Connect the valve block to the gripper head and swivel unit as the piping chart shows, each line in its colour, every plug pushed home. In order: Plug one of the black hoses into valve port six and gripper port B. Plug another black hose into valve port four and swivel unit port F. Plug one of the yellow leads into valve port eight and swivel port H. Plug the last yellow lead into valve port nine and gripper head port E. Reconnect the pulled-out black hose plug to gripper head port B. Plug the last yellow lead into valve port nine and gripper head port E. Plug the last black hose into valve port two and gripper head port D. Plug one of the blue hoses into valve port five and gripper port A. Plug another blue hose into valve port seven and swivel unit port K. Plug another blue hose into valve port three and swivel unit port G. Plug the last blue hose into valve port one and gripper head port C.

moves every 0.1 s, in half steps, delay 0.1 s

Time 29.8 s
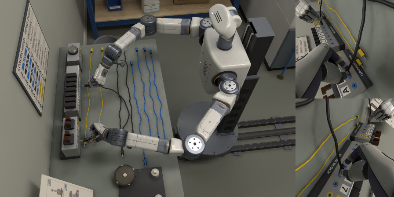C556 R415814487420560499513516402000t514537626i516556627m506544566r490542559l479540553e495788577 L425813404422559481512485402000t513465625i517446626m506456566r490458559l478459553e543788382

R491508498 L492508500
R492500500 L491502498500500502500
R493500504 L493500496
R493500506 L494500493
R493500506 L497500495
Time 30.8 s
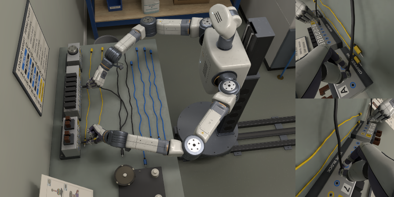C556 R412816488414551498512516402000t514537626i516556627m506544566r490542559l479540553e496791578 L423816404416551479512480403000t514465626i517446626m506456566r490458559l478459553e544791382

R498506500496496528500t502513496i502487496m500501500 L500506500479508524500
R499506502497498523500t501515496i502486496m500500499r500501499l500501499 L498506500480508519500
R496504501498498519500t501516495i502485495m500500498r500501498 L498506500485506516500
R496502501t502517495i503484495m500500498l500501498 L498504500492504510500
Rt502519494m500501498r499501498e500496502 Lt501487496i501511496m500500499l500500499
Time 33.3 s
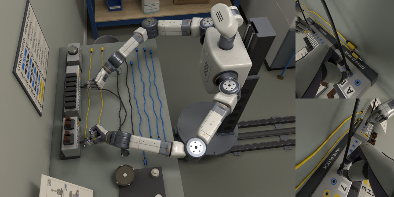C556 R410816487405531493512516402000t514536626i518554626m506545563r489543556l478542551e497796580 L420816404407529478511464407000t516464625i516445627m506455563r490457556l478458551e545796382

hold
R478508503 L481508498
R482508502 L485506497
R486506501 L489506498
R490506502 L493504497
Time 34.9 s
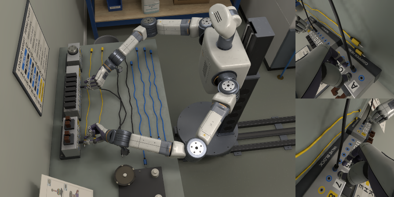C556 R411811487405531494512516402009t515530624i515564625m507543574r490540565l479540556e497795581 L421811404407529478511464407008t515470624i515436625m507457573r490460565l478461559e546794381

R536456504r500500501l500500502 L535458502e526480481
R528468504l500500502 L525470502
R513486501 L513486501
hold
L500500500
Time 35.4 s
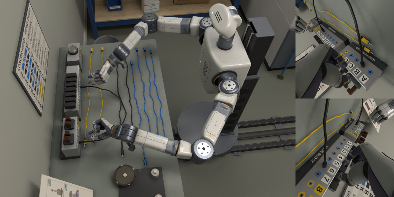C556 R417802488405530494512516402009t515530624i515564625m507543574r490540566l478540559e497791586 L428803404407529478511464407009t515470624i515436625m507456574r490460566l479461559e552789377

Rl501499501
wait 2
R499500504500504498500 L500500500501496498500
R500498510499510494500 L500498500503490495500
R500496518495516489500 L500496500506480492500
R498494525494522485500 L500494500510474489500
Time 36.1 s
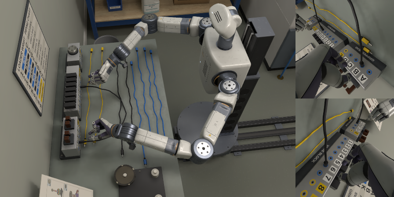C556 R417802489406533498508515401009t515530624i515564625m507543574r490540566l479539560e497791585 L428803404409531474515465407009t515470624i515436625m507456574r490460566l479461559e552788377

R495494530494528483500 L500494500513470487500
R495494530493530481500 L498492499514468489500
R495492532491530481500 L497492497516466488500
R496494534490530482500 L499494496516468490500
R496494534490530484500 L499494496516468490500
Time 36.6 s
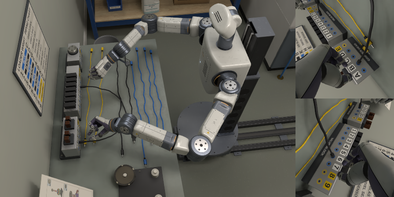C556 R417801498414548517485508401009t515530624i515564625m507543574r490540566l479539560e497790584 L428801403423545455537474411009t515470624i515436625m507456574r490460566l479461559e549784378

R494494534490530484500 L499494496516468490500e483484508
R494492536490532486500 L499492496517466492500
R495494538489532488500 L499492496517466494500
R495496538489532490500 L499496496518466496500
R495498540488532491500 L499496496516466498500
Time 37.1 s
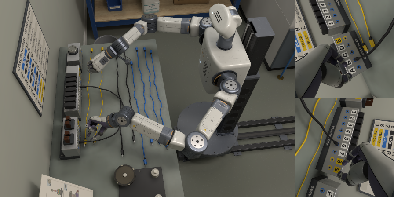C556 R416800508428561534459502409009t515530624i515564625m507543574r490540566l479539560e497789584 L428800401442557443560483422009t515470624i515436625m507456574r490460566l479461559e545781381

R495500540488534493500 L499500494515466501500
R494502543491534496500e501496504 L499502494515466503500
R494504543491536498500e501494504 L499504494513466503500
R494504545494536499500 L501504494510464506500
R494506545497536503500 L501504494506464509500
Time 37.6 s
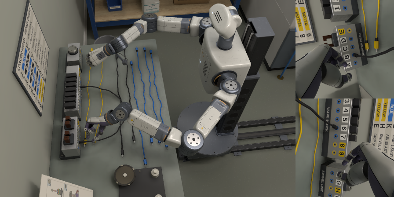C556 R415801519444568547433497426009t515530624i515564625m507543574r490540566l479539560e497789584 L429801399460565435582493442009t515470624i515436625m507456574r490460566l479461559e541781384

R496506544499536504500 L499506496504464509500
R496506544499538506500 L499508494502464508500
R494506543501538506500 L499508494500464508500e479498517
R494508543506536507500 L501508494496464509500
R495508540510536506500 L499506496494464510500
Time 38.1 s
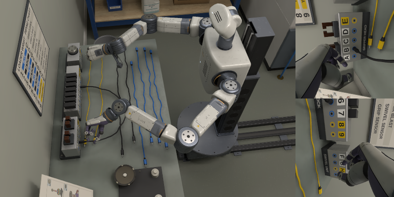C556 R414803532459566563413493451009t515530624i515564625m507543574r490540566l479539560e496789583 L429802397477564427596502471009t515470624i515436625m507456574r490460566l479461559e536782387

R493508541512536505500 L499508496492466508500
R493506541512536505500 L499506496489466507500
R495506538512534505500 L499508494489466505500
R494504536513532503500 L497506497491468504500
R496504526511524502500 L500504498493476504500
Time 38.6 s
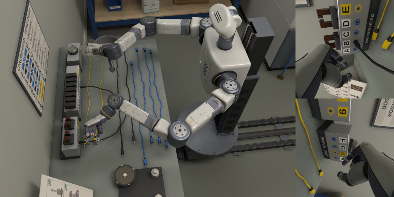C556 R414804543479558579402491480009t515530624i515564625m507543574r490540566l479539560e495789577 L430804396497557418600507501009t515470624i515436625m507456574r490460566l479461559e529783395

R496504517507516503500 L500502498494484501500
R500502508 L501500498496492501500
hold
hold
hold
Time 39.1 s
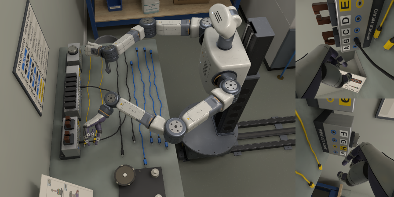C556 R413804546486555583401491489009t515530624i515564625m507543574r490540566l479539560e495789574 L430804395505554416599509511009t515470624i515436625m507456574r490460566l479461559e525784400

B498500500
B490500500
B476500500
B461500500
B449500500
B445500500
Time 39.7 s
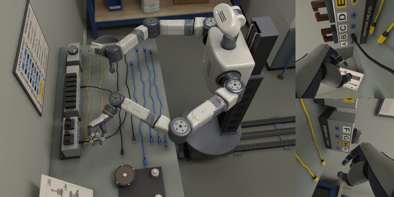C556 R421805547486555583401492489009t515530624i515564625m507543574r490540566l479539560e503789575 L438805396505554416599508511009t515470624i515436625m507456574r490460566l479461559e533784401

B447500500
L498502500 B457500500
B471500500
hold
hold
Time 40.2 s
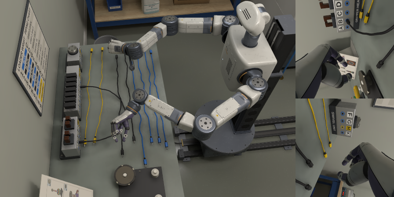C556 R447804550485554583401491489009t515530624i515564625m507543574r490540566l479539560e527789578 L464803399504554416599509511009t515470624i515436625m507456574r490460566l479461559e557784404

hold
hold
hold
hold
hold
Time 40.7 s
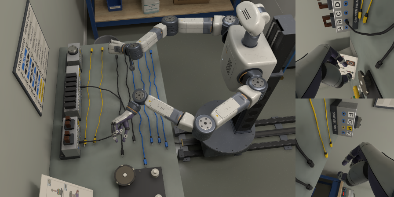C556 R446804550486555583401491489009t515530624i515564625m507543574r490540566l479539560e527789578 L463804399504554416599509511009t515470624i515436625m507456574r490460566l479461559e557784404

hold
hold
hold
R502518500 L500518502
R500540498 L500540502
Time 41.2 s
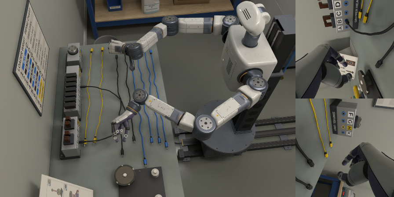C556 R446804550486555583401491489009t515530624i515564625m507543574r490540566l479539560e527789578 L463804399504554416599509511009t515470624i515436625m507456574r490460566l479461559e557784404

R500564498 L499566502500502500500
R501578498 L499578502
R501580498 L500580502500502500500
R501574498 L500572502
R502556500 L500556502e499520504
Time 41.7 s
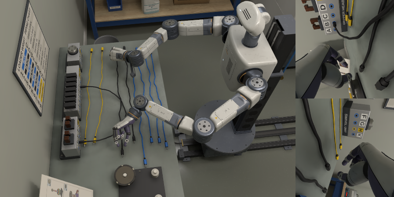C556 R446820550486555583401491489009t515530624i515564625m507543574r490540566l479539560e528797577 L463820400504554416599509510009t515470624i515436625m507456574r490460566l479461559e558791404

R502540500 L500540502
R500524500 L500524500
R500516500 L500516500
R500510500t501499500 L500510500t501501500
Rt503499500 L500508498
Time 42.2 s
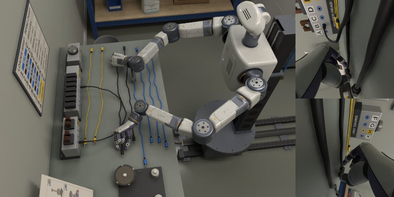C556 R446829549486554583401491489008t513530624i515564625m507543574r490540566l479539560e529802577 L463829400503554416599509510008t513470624i515436625m507456574r490460566l479461559e558795405

Lt503502501
Rt505498501 Lt504502501
Rt504503501i500496500 Lt504497501i500504500
Lt503496500
Rt503504500i500495500 Lt503496500i500505500
Rt503506500i500495500 Lt503495500i501505500
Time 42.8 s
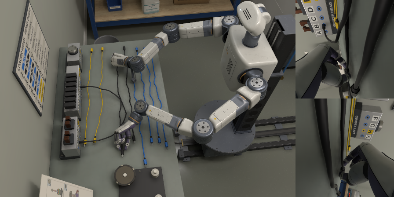C556 R447830549486554583401491489005t512532624i515561625m507543574r490540566l479539560e529802576 L463829401503554416599509510005t512468624i515439625m507456574r490460566l479461559e558795405

Ri500495500 Li501505500
Rt503505500i501494500 Lt503495500i501506500
Rt503506500 Lt503495500i501506500
Rt503504499i501494498 Lt503498500i501504499
Rt503508497i502490496m500500498r500500498l500501498 Lt503494498i501508497m500500499r500500499l500499499
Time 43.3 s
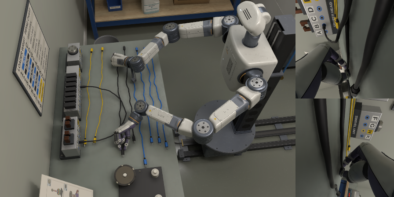C556 R447829549485554583401491489000t512537625i516558627m506543574r490540566l479539560e529802577 L463829401503554416599509510000t513464625i516443627m507456574r490460566l479461559e558795405

Rt503512495i502486494m500500497r500500497l501500497 Lt503490496i502512495m500500497r500500497l500500497
Rt503511496m500500497r500500497l501500497 Lt503488496i502512495l501500497
Rm500500497r500500497l501500497 Lt503488496i502513495m500500497r500500497l501499497
Ri502487496m500500497r500500497 Lm500500497r500500497l501499497
Lm500500497r500500497
Rm500500497r500500497l500500498
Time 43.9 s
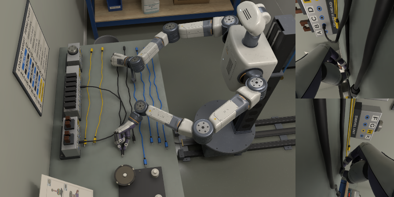C556 R446829549485554583401490489000t513538624i516558626m507544569r490540562l479539555e529802577 L463829400503554416599510510000t513463624i516444626m507456570r490460562l479460555e558795405

Lm500500497r500500497l500500498
R499504502m500500497r500501497l500500498 L500504498
R499500502 L500500498
R500492502i502487495m500500497l500501498e497486503 L500492500m500500497r499499498l500499499
R500482502t502510497r499501499e497484505 L502482500
R504470501500496500500t501507498i501491497m500501498l500501499 L506468501500504500500t502492498i501509497r500499499l500499499
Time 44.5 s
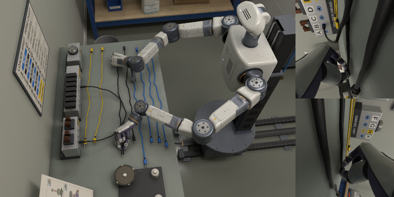C556 R446829549486554583401491489000t513538624i516557626m507544565r491541558l479540552e529801577 L463829400503554416599509510000t513463624i516444626m507456566r490460558l479460552e558795404

R510462500500492500500t502505499i501495499m500501500r499502499l500501500 L513462501500506500500t502495499i501506498r500498500
R522456499500486500500m500500502r500501501l500501501 L522458505500512500500m500500501r500499501l500500501
R533458498500480500500i501494498l500500502 L533458509500520500500m500500502r500499502
R545464500500472500500t501506498m500500502r500500502 L546462512500528500500t501493498r500500502l500500502
R555468499500466500500t501508498i501492497 L557468513500532500500t501492498i501508498r500500501e563480438
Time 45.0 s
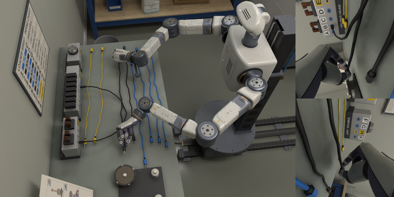C556 R450820549478554581403491479000t514536624i516557626m507544565r490542558l478541552e530798585 L467820401496554416600509501000t515464624i516444626m507456565r490458558l478459552e563791398

R558474501500464500500t501509497i501491497m500500499r500500499l501500499 L559472515500534500500t501491497i501509497m500500499r500500499l501500500
R553478500500468498500t501510497i501490497r500501498 L555476514500532500500t501490497i502510496l500500499
R541484499501474498500t501511496i502489496m500500498l500501498 L542484511501524498500t501489497i502512496m500499498r500499498l500500498
R526488498500482500500t501512496i502488495r500501498 L529490508501516498500t501488496i502512496
R513496501500492500500t501510497i502490496m500501498 L514494505500508500500r499499498l500499499
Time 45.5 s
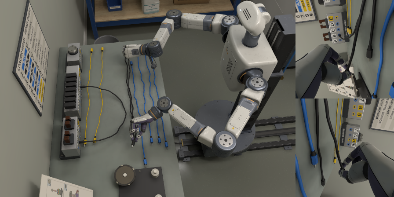C556 R462813549456554571412491452000t514537624i516556626m507544564r490543557l479541552e535797602 L479813405473554420596509474000t515464624i516444625m507455564r490458558l478459552e579788384

R504500501t501507498i501493498m500500499 Lt501491497i501509497m500500499
Rt501505499i501495499m500500501r500499501l501499501 Lt501494498i501506498m500501500r500501500l501500500
Ri501494498m500499502r500499502l501499502 Lm500501502r500501502l501501501
Rm500499503r500499502 Ll501501502
Rr500500502 Lm500500502r500500502
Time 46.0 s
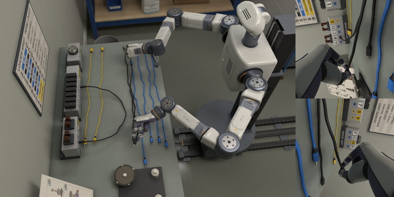C556 R464812548453554570414491449000t514537625i516557626m507545564r490542557l479541552e536797604 L481812406470554421595509471000t515464624i516444626m507456564r490458557l478459551e581787383

L498502499
hold
hold
hold
B501500500
B509500500
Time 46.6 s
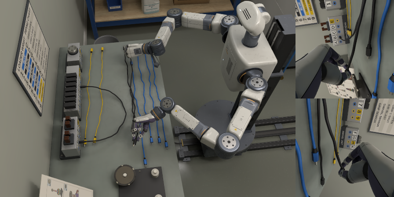C556 R464812548453554570414491449000t515536625i516556626m507544566r490542559l479541553e536797604 L481812406471554421595509471000t515464624i516444626m507456566r490458559l479459553e581787383

B524500500
B540500500
B551500500
B555500500
B552500500
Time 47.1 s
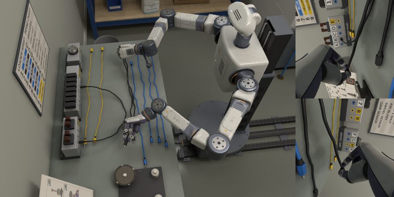C556 R450812547453554570414491449000t515536625i516556626m507544566r490542559l479541553e522797602 L467812404470554421595509471000t515464624i516444626m507456566r490458559l479459553e567787381

B543500500
B528500500
hold
hold
hold
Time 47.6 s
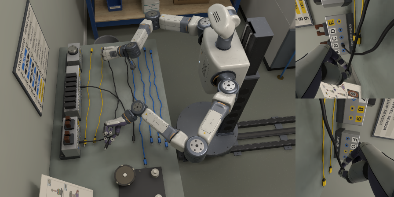C556 R430813544453554570414491450000t515536625i516556626m507544566r490542559l479541553e503797600 L447813401471554421595509471000t515464624i516444626m507456566r490458559l479459553e548787379

hold
hold
hold
hold
L502498501
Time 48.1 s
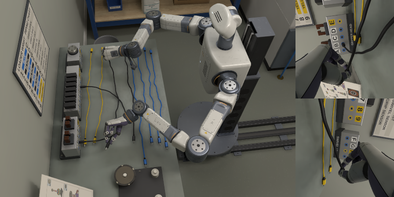C556 R431813544453554570414491449000t515536625i516556626m507544566r490542559l479541553e504797600 L448812402471554421595509471000t515464624i516444626m507456566r490458559l479459553e549787379

R501498504500494500500t501507498i501495499l500500501 L499498506500506498500
R500496510501488498500 L499496513500512498500
R500492518503480495500 L500490525499520496500
R499486523503472493500 L501486537499528494500
R497484521502466491500i501493498 L495484548498534490500
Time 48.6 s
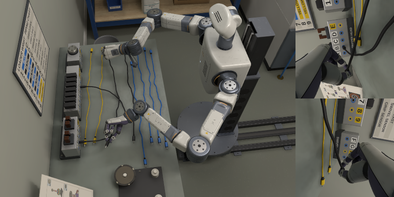C556 R431812546449554567418493443000t515537624i517557626m507544566r490542559l478541554e506796604 L448811404465554423593507463000t515464624i516444626m507456566r490458559l479459553e550787378

R492484518504462491500 L486484555498538490500
R484486510504462491500t501507498i501492497r500500499l500500499 L477484561498538492500
R476486504504462493500t501509497i501491497m500501499 L470486565498536492500t500493498i501508497
R472486496504462493500t501510497i501490497m500501498r500501498l500501498 L463486570498538490500t501494499i501507498
R470488493504462493500t501511496i501489496m500501498r500501498 L458488576498538490500t501493498e460478524
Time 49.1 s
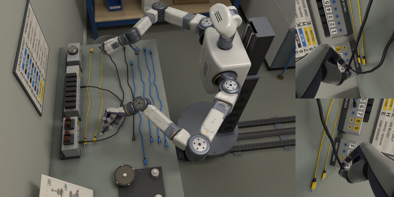C556 R428808549434556550440501420000t515537624i517557626m507544566r490542559l478541553e513792615 L443807419447556436577500436000t515464624i516444626m507456566r490458559l479459553e548784379

R470492485504462493500t501512496i501488495m500500498 L460492581498538492500t501491498i501508498
R473496482504462493500i502487495r500500498l500500499 L463494585498538492500t501490497i502509497m500500499r500500499
R476498475504462493500 L464498589498538492500t501490497i502511496m500500498r500500498l500500499
R477500473505462495500 L462498593496536493500t501489496i502512495r500499498l500499498
R479498470505462495500e486486483 L464500599497536495500t502487496i502513495m500499498r500499498
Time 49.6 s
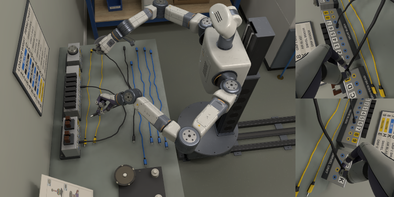C556 R420806544425559528471508405000t514537624i516556626m507545564r490543556l478542551e513788616 L432805441433559455551492414000t515464625i517444626m507456565r490458558l478459553e536780388

R480500470505464495500e485488481 L468500598497536495500
R484500467503466495500e485492479 L469502596497536495500
R484506467503468495500t502511497i502489496m500501499 L471506587497532495500
R482514476505476497500t501507498i501492498 L472514564497524497500
R479522482506484499500t501506498i500493498m500500501r500500501l501500501 L472522539498516499500
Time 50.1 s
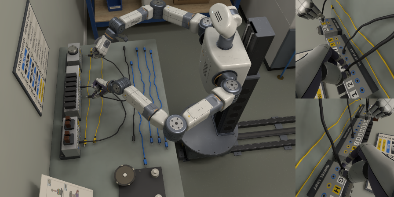C556 R415806535422562507502513401000t514537624i517556626m507545563r490543556l478542551e509786611 L424806466426562475522487403000t514464625i517445626m507455563r490457556l478458551e524778402

R483522490m500499503r500499502l501499502 L477522518498508499500
R487518497i501493498r500499503 L487518505498502499500t502488496i501512496
R494510499 L496510499t502492498i501508498
R498504500500500500500 Lt502493498i501506498m500501501r500501501l500501501
Li501507498m500501502r500501502l501501502
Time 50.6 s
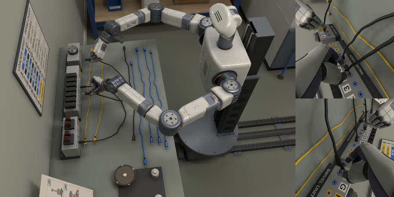C556 R411811533422562503509515402000t514537624i516557626m507544566r490542559l479541553e506788606 L419811472425563479514485402000t514464625i516445626m507455563r490457556l478458551e520781408

Lm500501503
Rm500500501l500500501
hold
hold
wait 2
R498506499501498498500 L499506502500498498500
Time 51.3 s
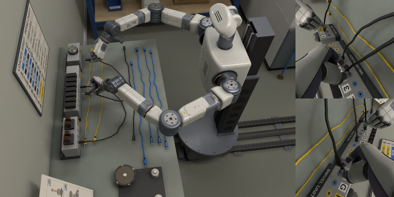C556 R411811533422562503509515402000t514537624i516557626m507544566r490542559l478541554e506788606 L419811472425563479514485402000t514464625i516444626m507456566r490458558l479459553e520781408

R493512497501496496500 L495512503501498496500
R491518496501496494500 L491520506501496494500
R489520496501496494500 L487522505501496494500
R489516496 L489516505501498494500
R489508498500498498500 L490508502
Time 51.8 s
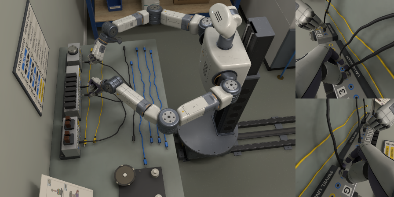C556 R410815532424565501513515402000t515537624i516557626m507544567r490542559l478541554e505789603 L417815473428566477516484403000t514464625i516445626m507456566r490458558l479459553e518782410

R492502500 L491502498
R492500502 L493500496
R493500506 L494500493
R495500505 L497500495
R495500505500500502500 L497500497500500502500
